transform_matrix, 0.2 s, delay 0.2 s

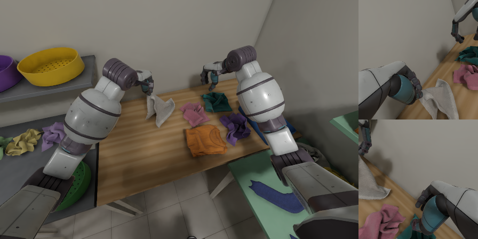R 769 -245 210, 9 3 -100, 93 35 10, 35, tips 21 30 153, 30 86 155, 6 86 154. L 728 81 223, 16 -3 -99, -96 25 -16, 0, tips 24 -57 152, 30 -75 153, 8 -66 156. Base. Head -7 51. Camera 155 -9 695, 62 -8 -78, -12 -99 0
right matrix: -0.348 0.933 0.093 0.769 0.937 0.347 0.033 -0.245 -0.001 0.099 -0.995 0.210; gripper: 0.035; thumb: 0.021 0.030 0.153; index: 0.030 0.086 0.155; middle: 0.006 0.086 0.154
left matrix: -0.248 -0.955 0.161 0.728 -0.969 0.247 -0.028 0.081 -0.013 -0.163 -0.987 0.223; gripper: 0.000; thumb: 0.024 -0.057 0.152; index: 0.030 -0.075 0.153; middle: 0.008 -0.066 0.156
base: 0.000 0.000 0.000
head: -0.122 0.894

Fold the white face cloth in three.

right matrix: -0.407 0.909 0.084 0.741 0.913 0.406 0.039 -0.206 0.001 0.093 -0.996 0.204
left matrix: -0.279 -0.948 0.151 0.655 -0.960 0.277 -0.032 0.129 -0.012 -0.154 -0.988 0.193; thumb: 0.026 -0.086 0.137; index: 0.029 -0.058 0.147; middle: 0.007 -0.051 0.148
